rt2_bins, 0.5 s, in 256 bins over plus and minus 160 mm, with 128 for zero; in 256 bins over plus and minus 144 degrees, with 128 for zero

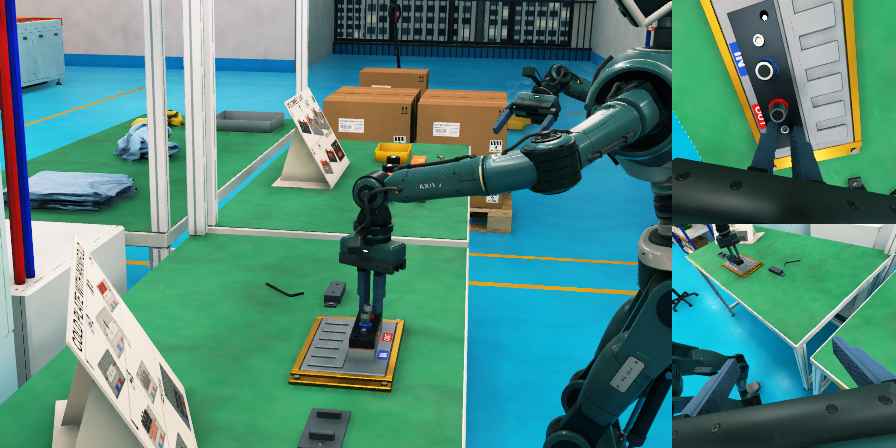R 365 -287 270, 29 77 -57, 94 -35 0, 110. L 439 536 71, 0 0 -100, 97 -23 0, 17. Base. Camera -86 1964 626, 37 -89 -26, -92 -39 2

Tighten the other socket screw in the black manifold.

0 128 128 128 128 128 128 0 128 127 151 128 128 127 115 128 128 128
